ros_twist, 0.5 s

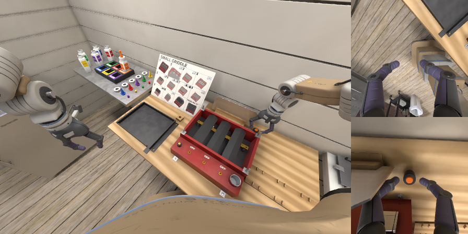R 400 -549 877, 0 0 -100, -71 -70 0, 44, tips 0 -31 146, 0 30 146. L 330 268 1051, 0 0 -100, -1 -100 0, 45, tips 0 31 146, 0 -30 147. Base. Camera 93 -13 1455, 63 -10 -77, -15 -99 0

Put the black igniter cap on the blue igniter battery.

right_twist: {linear: {x: -0.001, y: 0.001, z: -0.010}, angular: {x: 0.00, y: 0.01, z: 0.00}}
right_gripper: {position: 0.045}
right_thumb: {thumb_x: 0.000, thumb_y: 0.000, thumb_z: 0.000}
right_index: {index_x: 0.000, index_y: 0.000, index_z: 0.000}
left_twist: {linear: {x: 0.000, y: 0.000, z: 0.000}, angular: {x: 0.00, y: 0.00, z: 0.00}}
left_gripper: {position: 0.045}
left_thumb: {thumb_x: 0.000, thumb_y: 0.000, thumb_z: 0.000}
left_index: {index_x: 0.000, index_y: 0.000, index_z: 0.000}
cmd_vel: {linear: {x: 0.000, y: 0.000}, angular: {z: 0.000}}
